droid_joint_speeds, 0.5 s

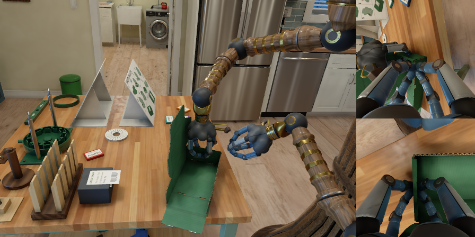R joints 50 73 -113 110 71 -76 35, 551 -186 40, -8 2 -100, 86 50 -6, 11, tips 0 -17 170, 14 2 170, 3 13 168, -14 -4 169. L joints 68 16 -139 129 -25 -83 101, 429 -148 109, 68 -31 -66, -69 -59 -43, 6, tips 0 15 175, 9 1 175, 0 -11 176, -10 1 175. Torso joints 393. Base. Camera 663 789 748, 0 -88 -48, -100 -3 5

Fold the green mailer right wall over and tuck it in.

[0.00, 0.00, 0.00, 0.00, 0.00, 0.00, 0.00, 1.00, 0.000, 0.000, 0.000, 0.000, 0.000, 0.000, 0.000, 0.000, 0.000, 0.000, 0.000, 0.000, -0.11, -0.05, 0.10, -0.05, -0.01, 0.00, 0.00, 0.93, 0.000, 0.020, 0.017, 0.046, 0.001, 0.026, 0.000, -0.044, 0.026, -0.043, -0.001, 0.028, 0.000, 0.000, 0.000, 0.000]
